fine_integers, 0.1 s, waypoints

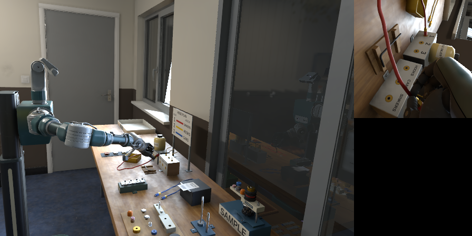R 650 -235 109, 77 -10 -62, 4 99 -11, 0, tips 18 37 107, 19 53 108, 7 44 64, -10 43 57, -22 42 51. Base. Camera 192 -1567 653, 39 90 -20, 92 -39 5
65019,-23470,10942,-83,22488,-1421,0,1780,3721,10669,1889,5331,10794,691,4423,6389,-988,4281,5692,-2182,4165,5141,0,0,0

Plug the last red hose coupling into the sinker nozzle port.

66086,-23252,8716,-481,23139,-1296,0,1791,4464,10274,2020,4607,10399,689,4521,6272,-994,4300,5639,-2194,4193,5086,74,4,-1
